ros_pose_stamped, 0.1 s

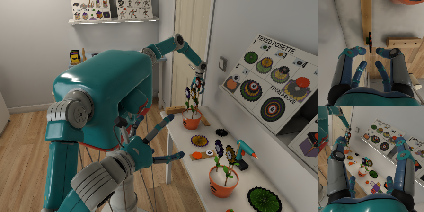R 350 -295 576, 25 96 -7, 89 -26 -37, 126, tips 0 -73 123, 72 0 123, 0 72 123, -72 0 123. L 231 760 169, -2 -1 -100, -15 -99 2, 34, tips 0 24 123, 24 0 123, 0 -24 123, -24 0 123. Base. Camera 518 -724 953, -32 79 -52, 93 38 1
right_pose: {position: {x: 0.3499, y: -0.2949, z: 0.5765}, orientation: {x: -0.653, y: -0.330, z: -0.453, w: 0.510}}
right_gripper: {position: 0.1261}
right_thumb: {thumb_x: 0.0000, thumb_y: -0.0726, thumb_z: 0.1232}
right_index: {index_x: 0.0724, index_y: 0.0000, index_z: 0.1233}
right_middle: {middle_x: 0.0000, middle_y: 0.0724, middle_z: 0.1233}
right_ring: {ring_x: -0.0724, ring_y: 0.0000, ring_z: 0.1233}
left_pose: {position: {x: 0.2311, y: 0.7601, z: 0.1687}, orientation: {x: 0.997, y: -0.077, z: -0.008, w: 0.007}}
left_gripper: {position: 0.0343}
left_thumb: {thumb_x: 0.0000, thumb_y: 0.0239, thumb_z: 0.1233}
left_index: {index_x: 0.0236, index_y: 0.0000, index_z: 0.1229}
left_middle: {middle_x: 0.0000, middle_y: -0.0238, middle_z: 0.1229}
left_ring: {ring_x: -0.0238, ring_y: 0.0000, ring_z: 0.1230}
base: {forward: 0.0000, left: 0.0000, turn_left: 0.000}

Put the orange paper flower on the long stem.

right_pose: {position: {x: 0.3502, y: -0.2951, z: 0.5765}, orientation: {x: -0.653, y: -0.330, z: -0.453, w: 0.510}}
left_pose: {position: {x: 0.2323, y: 0.7610, z: 0.1455}, orientation: {x: 0.997, y: -0.073, z: -0.006, w: 0.008}}
left_gripper: {position: 0.0340}
left_thumb: {thumb_x: 0.0000, thumb_y: 0.0236, thumb_z: 0.1233}
left_index: {index_x: 0.0234, index_y: 0.0000, index_z: 0.1229}
left_middle: {middle_x: 0.0000, middle_y: -0.0239, middle_z: 0.1228}
left_ring: {ring_x: -0.0239, ring_y: 0.0000, ring_z: 0.1230}
